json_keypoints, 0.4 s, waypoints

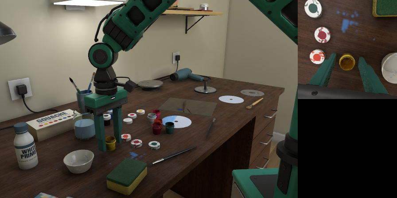R 519 521 22, 0 1 -100, -77 64 1, 56. Camera -122 421 377, 95 -3 -32, -4 -100 -2
{"arm": {"points": [519.0, 520.2, 141.8, 547.9, 496.6, 21.6, 489.4, 545.2, 22.0]}}

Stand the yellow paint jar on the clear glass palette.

{"arm": {"points": [519.3, 520.1, 142.1, 538.0, 504.8, 21.9, 499.5, 536.8, 22.2]}}
